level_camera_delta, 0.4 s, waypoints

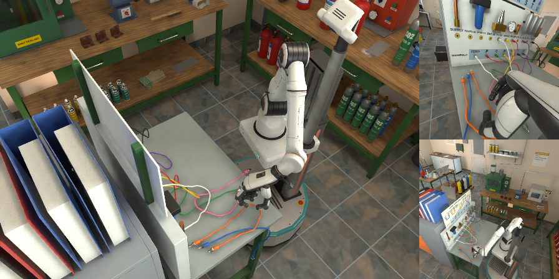R 201 1314 710, -8 92 -38, -98 -1 17, 16, tips 24 39 155, 24 92 157, 8 62 105, -14 57 94, -30 56 84. Base. Camera 1409, 1 77 64, 100 -1 0

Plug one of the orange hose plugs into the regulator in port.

R473515471493530504497t500501499i500498500m500500500r500501499l500500500 B500500500
